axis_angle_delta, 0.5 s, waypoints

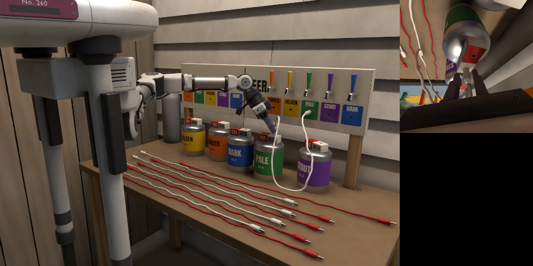R 875 -130 217, 28 -48 -83, 86 51 -1, 28. Base. Camera -215 -724 539, 71 65 -27, 67 -74 -1

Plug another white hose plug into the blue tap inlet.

position: -2.5 3.9 6.9; rotation: 0.02 -0.07 -1.00 9.4
base: 0.0 0.0 0.0
